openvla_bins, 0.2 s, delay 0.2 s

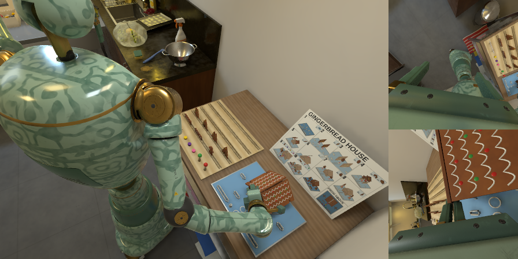R 256 255 874, 16 -29 94, 28 93 24, 6. L -446 -392 849, -3 64 77, 96 24 -16, 110. Base. Camera 942, 3 -64 -77

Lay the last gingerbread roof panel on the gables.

127 128 129 128 128 128 16 128 128 128 128 128 128 255 128 128 128
